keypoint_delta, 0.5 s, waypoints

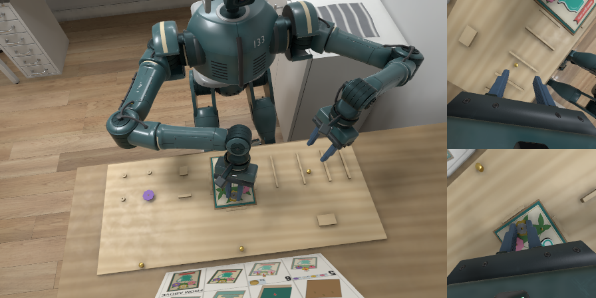R -13 818 322, -9 94 -32, -96 0 28, 21. L 231 745 426, -27 95 -15, -48 0 88, 51. Base. Camera 851, -5 86 50, 100 5 0

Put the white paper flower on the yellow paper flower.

R500500500514500496486500504 L500500500 B500500500
